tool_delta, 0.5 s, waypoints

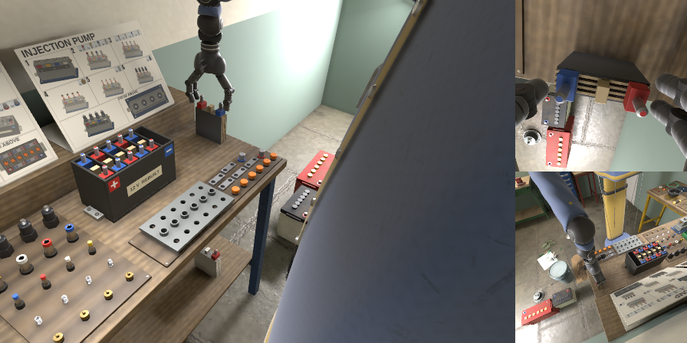R -116 585 1156, 1 100 0, -91 1 42, 107, tips 0 -65 177, 15 64 178, -15 64 178. Base. Camera 1565, 5 61 79, 100 -9 0

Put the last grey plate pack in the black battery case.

R499500500500500500481t500501500i500477500m500493501 B500500500
